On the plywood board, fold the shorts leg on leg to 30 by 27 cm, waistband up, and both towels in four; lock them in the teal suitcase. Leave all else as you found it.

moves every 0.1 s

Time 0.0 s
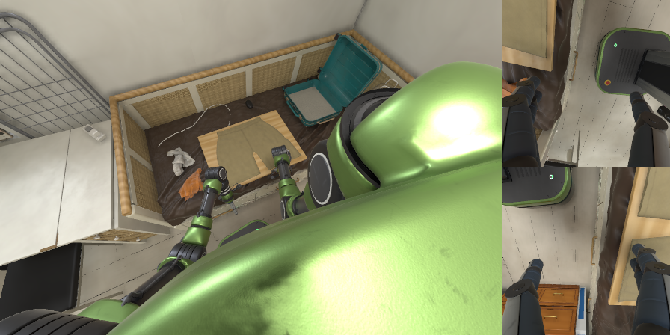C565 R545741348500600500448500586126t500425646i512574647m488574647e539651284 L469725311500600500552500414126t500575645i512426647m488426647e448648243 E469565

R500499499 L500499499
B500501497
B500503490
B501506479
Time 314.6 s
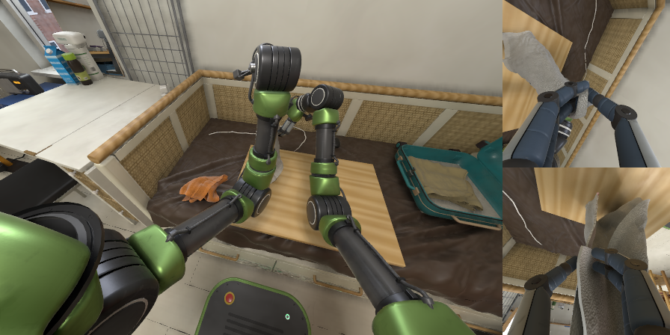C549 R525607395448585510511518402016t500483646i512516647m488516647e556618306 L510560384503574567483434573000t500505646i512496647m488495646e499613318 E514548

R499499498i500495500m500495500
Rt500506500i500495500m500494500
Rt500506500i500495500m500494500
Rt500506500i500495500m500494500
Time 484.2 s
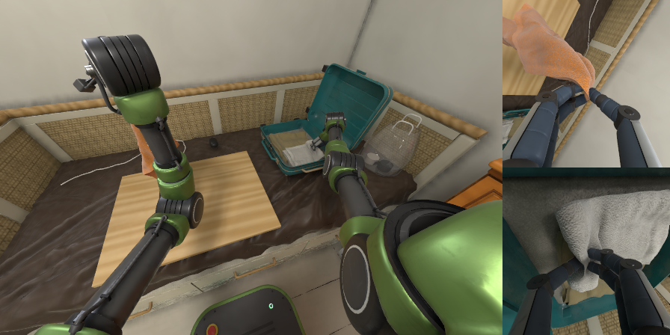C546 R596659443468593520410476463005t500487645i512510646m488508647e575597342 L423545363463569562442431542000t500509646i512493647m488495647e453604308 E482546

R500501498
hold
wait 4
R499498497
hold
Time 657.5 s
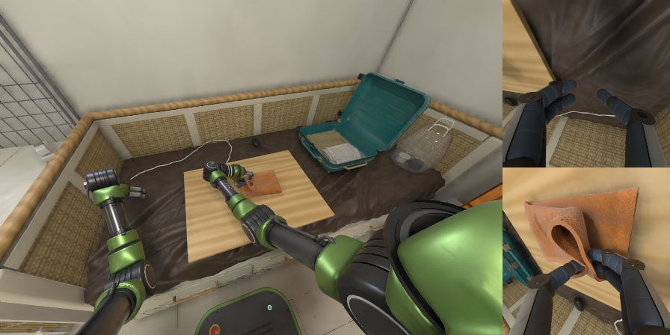C546 R498678395547584527416552485002t500491643i512510644m488510644e510631309 L371663359518590540403522493030t500524645i512477646m488477646e419643269 E482546

R496501498501500499500
R493502497
R491503497501500498500
R490503497
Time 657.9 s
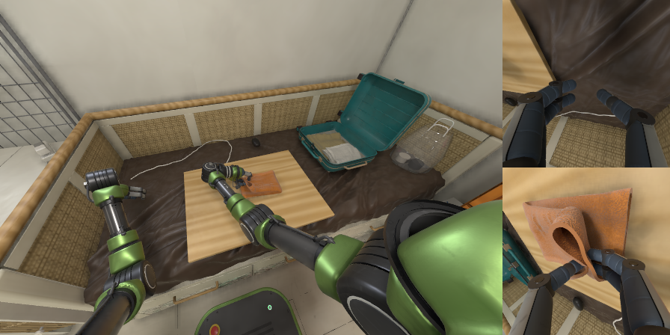C546 R496679395548583528417553485002t500491643i512510644m488510644e508630309 L371663359518590540403522493030t500524645i512477646m488477646e419643269 E482546

R490503496500500498500
R491503496
R492501497
R495501498501501499500
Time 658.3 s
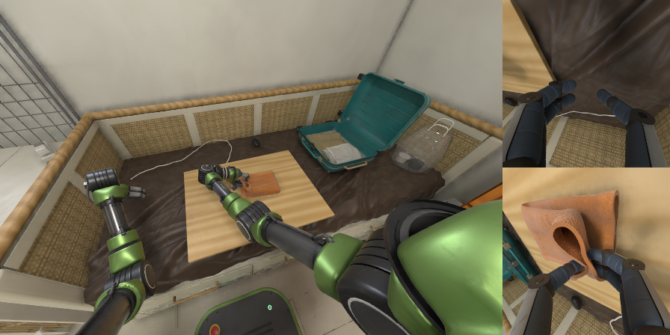C546 R493680394550582528418555485002t500491643i512510644m488510644e505627310 L371663359518590540403522493030t500524645i512477646m488477646e419643269 E482546

hold
hold
R501499499500500500500
hold
hold
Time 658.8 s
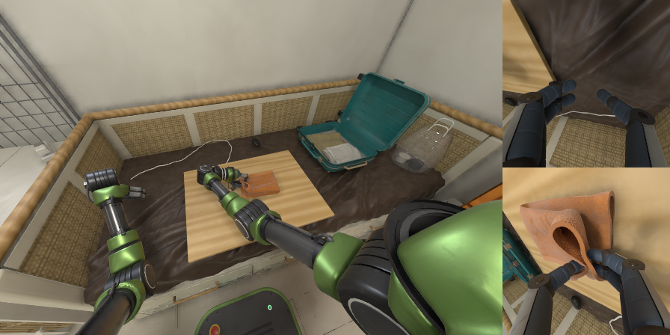C546 R492681394550582528418555486002t500491643i512510644m488510644e504626311 L371663359518590540403522493030t500524645i512477646m488477646e419643269 E482546

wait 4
Rt500519489i500486495m500486495
R499498498t500507496i500497499m500496499
Rt500491501i500509502m500508502
R497498497t500486502i500513503m500513503
Rt500485502i500514502m500514502
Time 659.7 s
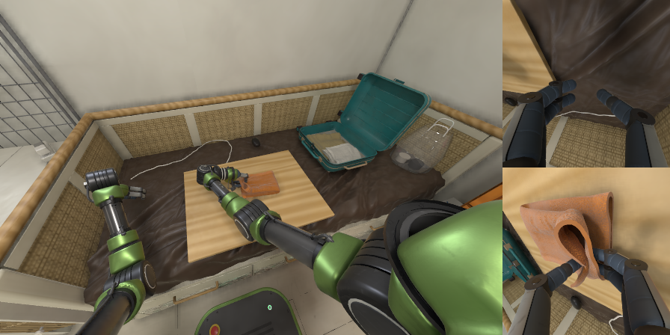C546 R492680393550582528418555486015t500484644i512516645m488516645e504626311 L371663359518590540403522493030t500524645i512477646m488477646e419643269 E482546

R497498497i500508501m500509501
Rt500497500i500503500m500503500
R498499498
R499499498t500501500i500499500m500499500
